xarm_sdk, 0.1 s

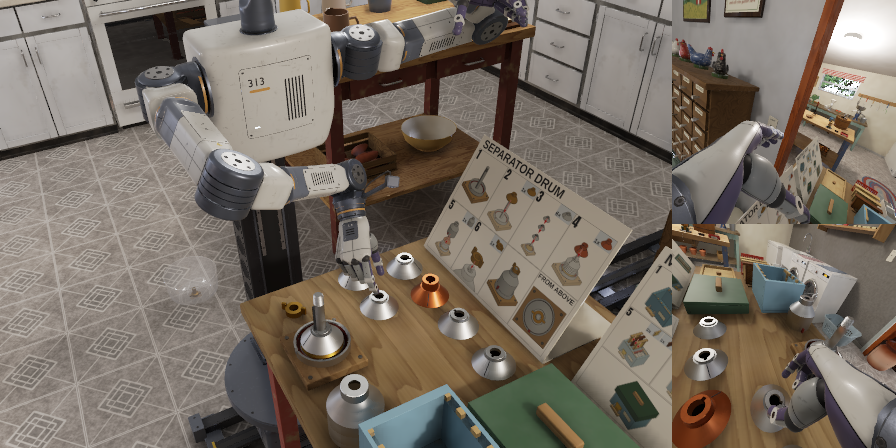R 431 66 79, 25 28 -93, 77 -64 1, 29, tips 15 16 125, 15 77 125, 7 43 74, -10 40 66, -21 39 60. L 390 330 556, 78 -35 -53, -53 -81 -24, 96, tips 15 12 123, 21 -106 124, 4 -106 125, -13 -107 122, -28 -104 102. Camera 1282 -403 913, -74 33 -58, 44 90 -5
right.set_servo_cartesian([431.3, 66.4, 78.6, 179.1, -21.9, 50.8])
right.set_gripper_position(253)
right.move_thumb(14.7, 16.5, 124.6)
right.move_index(15.0, 76.8, 125.2)
right.move_middle(6.5, 43.3, 74.0)
right.move_ring(-9.8, 40.4, 65.9)
right.move_little(-21.0, 38.8, 59.6)
left.set_servo_cartesian([389.6, 330.5, 555.8, -155.5, -54.6, -53.4])
left.set_gripper_position(850)
left.move_thumb(15.0, 12.0, 123.1)
left.move_index(21.1, -105.7, 124.2)
left.move_middle(4.0, -106.2, 125.3)
left.move_ring(-12.6, -106.9, 121.5)
left.move_little(-28.1, -104.4, 102.2)

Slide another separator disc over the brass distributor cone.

right.set_servo_cartesian([431.1, 67.0, 66.4, 179.0, -21.9, 51.1])
right.set_gripper_position(257)
right.move_thumb(14.8, 16.5, 124.7)
right.move_index(15.0, 76.6, 125.2)
right.move_middle(6.5, 43.4, 73.6)
right.move_ring(-9.9, 40.5, 65.8)
right.move_little(-20.8, 38.7, 59.7)
left.set_servo_cartesian([389.6, 330.1, 555.9, -155.4, -54.6, -53.4])
